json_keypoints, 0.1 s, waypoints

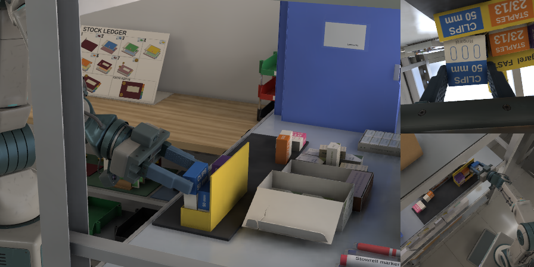R 526 -342 84, 93 -23 -30, 27 95 13, 51. Base. Camera 663 -1321 498, -12 94 -33, 99 13 2
{"arm": {"points": [415.0, -314.3, 120.2, 516.4, -375.5, 79.8, 536.0, -307.6, 88.7]}, "base": [0.0, 0.0, 0.000]}

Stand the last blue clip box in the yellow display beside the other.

{"arm": {"points": [415.5, -313.5, 113.4, 517.0, -373.5, 72.9, 535.9, -309.0, 81.3]}, "base": [-0.4, 0.0, 0.000]}
